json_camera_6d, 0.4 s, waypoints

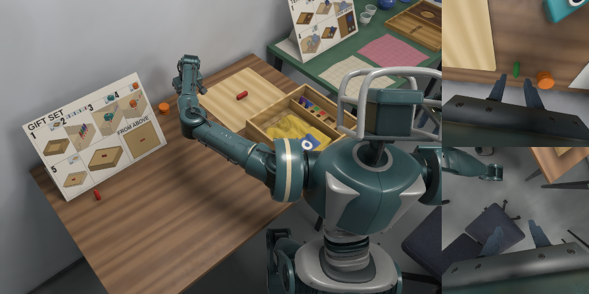R 709 -54 1353, 0 64 77, -25 -74 62, 55. L -144 -215 1611, -16 42 89, -86 39 -34, 37. Base. Camera 1172, 1 -64 -76
{"right": {"position": [0.709, -0.054, 1.353], "rotation": [-0.969, 0.189, -0.160, -0.248, -0.744, 0.621], "gripper": 0.055}, "left": {"position": [-0.144, -0.215, 1.611], "rotation": [0.491, 0.818, -0.301, -0.857, 0.391, -0.336], "gripper": 0.037}, "base": [0.000, 0.000, 0.000]}

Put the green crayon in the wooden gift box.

{"right": {"position": [0.709, -0.054, 1.353], "rotation": [-0.969, 0.189, -0.159, -0.248, -0.744, 0.621], "gripper": 0.055}, "left": {"position": [-0.145, -0.190, 1.640], "rotation": [0.491, 0.818, -0.301, -0.857, 0.391, -0.336], "gripper": 0.037}, "base": [0.000, 0.000, 0.000]}
